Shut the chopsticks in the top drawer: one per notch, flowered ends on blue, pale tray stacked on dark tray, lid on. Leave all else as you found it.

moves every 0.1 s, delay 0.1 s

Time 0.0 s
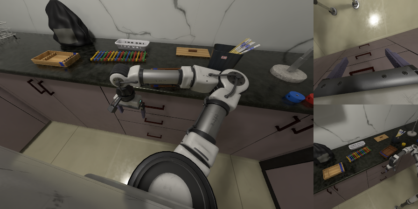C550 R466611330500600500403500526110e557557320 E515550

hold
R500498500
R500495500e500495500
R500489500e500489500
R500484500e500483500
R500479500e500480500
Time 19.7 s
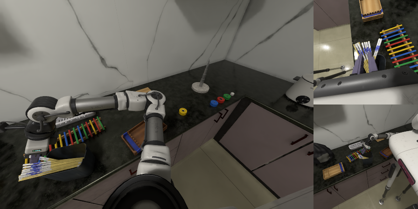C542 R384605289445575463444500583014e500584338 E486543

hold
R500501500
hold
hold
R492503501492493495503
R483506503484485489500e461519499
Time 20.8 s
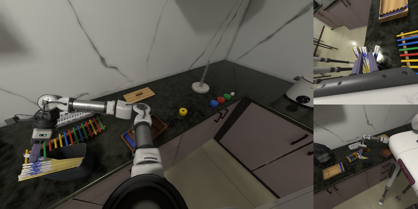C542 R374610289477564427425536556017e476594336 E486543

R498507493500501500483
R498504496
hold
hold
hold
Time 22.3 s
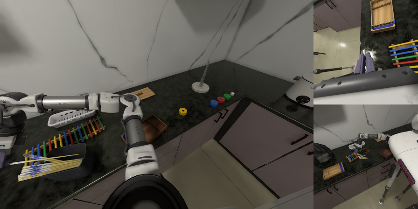C542 R358597280465582455438516577006e460565331 E486543

R489489499533506475500
R512492511525503482500
R535495523517500491500e512479499
R550500532510498497500e537502523
R555503534507497500500e550508529
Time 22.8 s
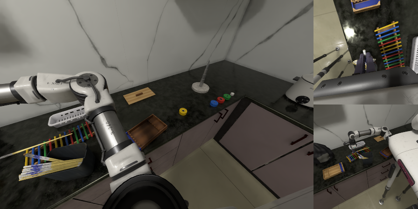C542 R366592287491600501445494583006e454546323 E486543

R556506534505497501500e558507527
R557507534505497501500
R557510534505496502500
R556513534504496502500
R555517533504497502500
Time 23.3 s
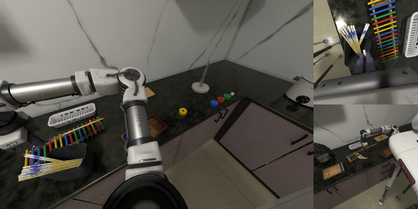C542 R393596303487599510441485579006e487550334 E486543

R554519532504497502500
R553523531505497502500
R551527531505497502500
R549531530504497502500e565519488
R547534528504497502500
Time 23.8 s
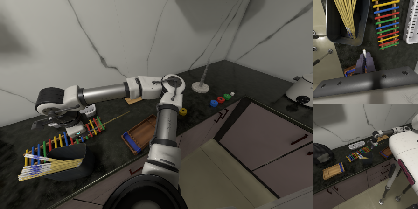C542 R420608320482597517437476574006e522559332 E486543

R545537527504497502500
R543540526504498502500
R541542525504498502500
R538541522504498501500
R530532517503498501500
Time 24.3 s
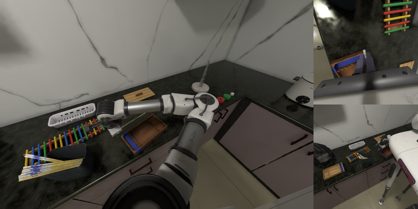C542 R443629334477595523435468569006e549573320 E486543

R520522512
R511512507
R505506503500500500500
hold
hold
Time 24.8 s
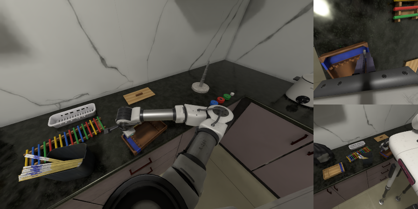C542 R451638339476594524434466567006e555577315 E486543

hold
R499510501
R499519502
R499520502
R499515501
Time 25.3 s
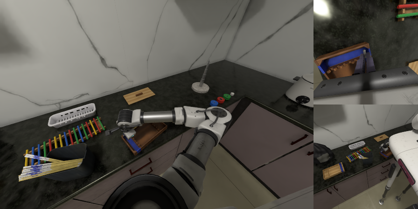C542 R450644339476594524435466568006e555580315 E486543

R498513501
R498511501501500500510
R499507501501500500504
hold
hold
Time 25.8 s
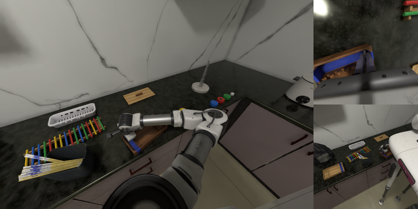C542 R450648340476594525434466567006e554583316 E486543

hold
hold
hold
hold
hold
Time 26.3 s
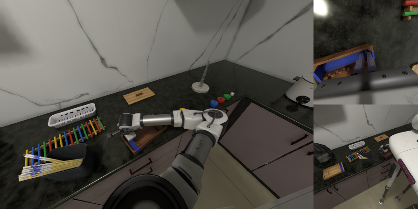C542 R450648340476594525435466567010e554583316 E486543

hold
R502487498
R502472496499500500504
R496459492
R487454487498500498500e487476511
R477451483496501497500
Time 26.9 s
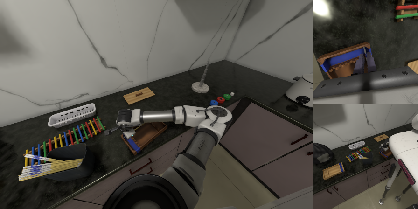C542 R449635337476594524435466568010e552574317 E486543

R469450481495501497500
R465450480495501496500
R463452477495501496500
R460455476494502496500
R457459474494502496500
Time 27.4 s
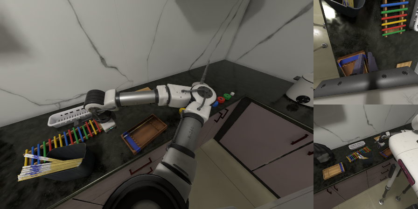C542 R432609326483597516434477571014e529556329 E486543

R454464473493502496500
R452468471493502496500
R450474469493502495500
R448479468493501495500
R446484467492501496500
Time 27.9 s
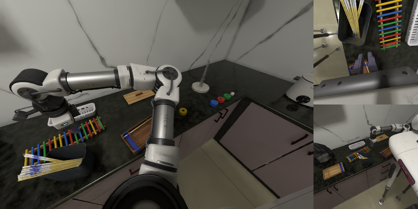C542 R407591311492600504435492576014e495544332 E486543

R446489467492502496500
R446493467492502496500
R449496468492502496500
R459498475494502497500
R472499483496501498500
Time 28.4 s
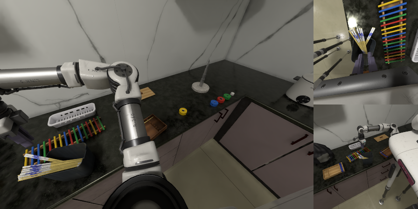C542 R380587293501599490438509578014e464543326 E486543

R485500491
R494500497499500500500
R498500500
hold
hold
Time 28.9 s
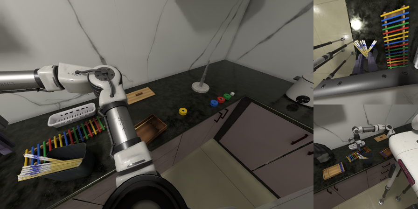C542 R374587290502599487438512578014e459543324 E486543

hold
R505514499493501509500
R510527498485503519500
R515535500480504525500
R516534499478504527500
R514529497480503525500
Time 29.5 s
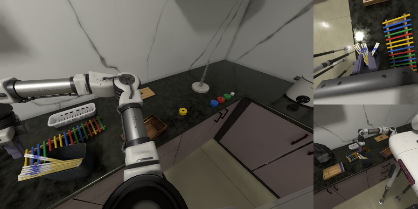C542 R379599289471588464438512578014e482564337 E486543

R511521498485503520500
R506512499491502512500
R503506499495501505500
hold
hold
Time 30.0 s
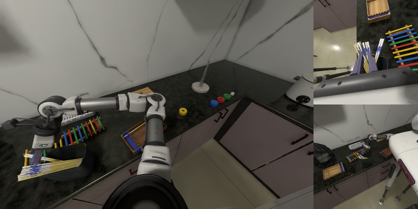C542 R382606289453574452439512578014e497581339 E486543

hold
R492504501494493496500
R485508501488486491500
R481511500484483489500
R482511498485484490500
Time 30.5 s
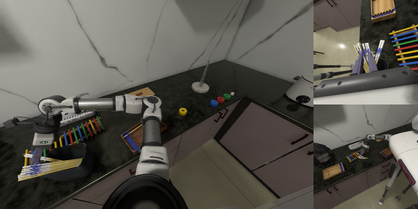C542 R377608289470570435429529564014e484586338 E486543

R488510494491490494500
R494510491497496498500
R498508491
R498506493500500500486
hold
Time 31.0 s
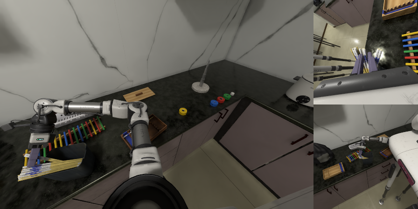C542 R374613286480565427425538555014e475591336 E486543

R499502499
hold
hold
hold
hold
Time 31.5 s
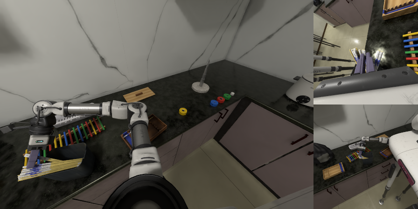C542 R373613285480565427425538555005e475591336 E486543

hold
R493489496502502501500
R483477491505504503500
R472466486512510506500
R464463484519515506500
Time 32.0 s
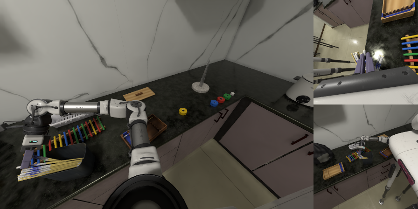C542 R367605282472570434428530563005e471583336 E486543

R466469486528514497500
R473480489533510485500
R482486494534508477500
R494489499532506475500e444452453
R521492509520502481500e477482480
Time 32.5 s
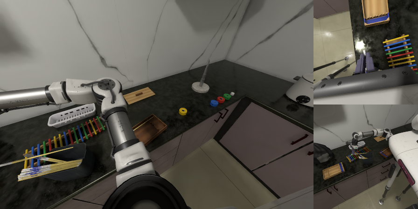C542 R355594277487598486444504583005e447548320 E486543

R546497518507499489500e519497511
R562502525499498494500
R566504524496497495500
R566506523496496494500
R565507523495496494500
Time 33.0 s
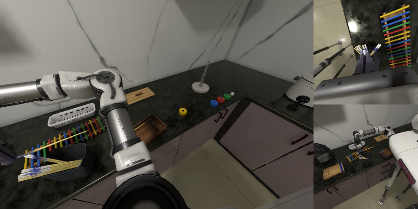C542 R384595288500600490442508581005e467548329 E486543

R565510524495497495500
R566513524495497495500e563509513
R565516523495497495500e563509508
R563520522496497495500
R562524522496497495500
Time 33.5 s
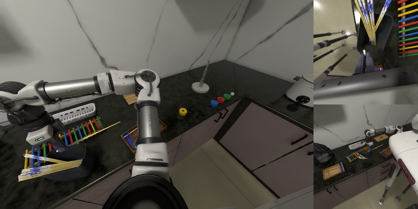C542 R413601299508598484439517577005e498553335 E486543

R561527522496497496500
R559531521496497496500
R557534520496497496500
R554537519497497496500
R551540518497497496500
